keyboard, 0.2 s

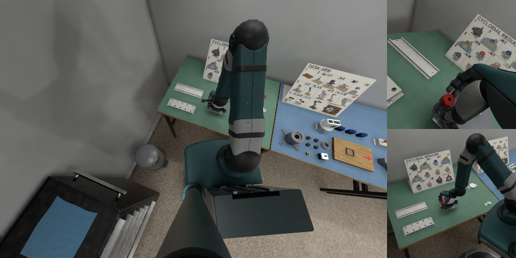R 118 800 525, -18 98 3, 19 0 98, 35, tips 15 22 124, 21 72 125, 4 72 125. Base. Camera 927, 0 93 36, 100 0 0

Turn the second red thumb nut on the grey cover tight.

> a1 f1 q9 l6
